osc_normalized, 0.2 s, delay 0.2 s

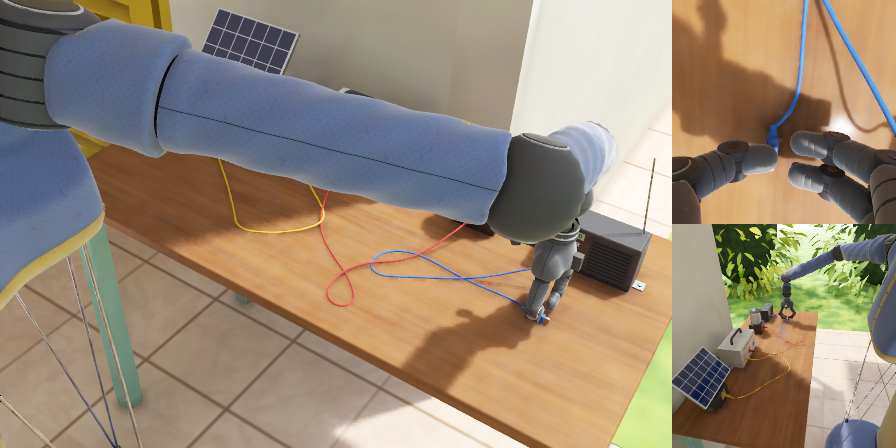R 717 -662 22, 0 0 -100, 100 8 0, 9, tips 0 -17 158, 15 15 160, -15 15 160. Base. Camera -352 -986 1068, 62 47 -63, 61 -79 2

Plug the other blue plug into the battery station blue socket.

[-0.024, -0.002, -0.018, -0.002, 0.037, 0.000, 0.92, 0.000, -0.003, 0.013, 0.000, 0.018, 0.014, 0.000, 0.012, 0.014, 0.000, 0.000, 0.000]
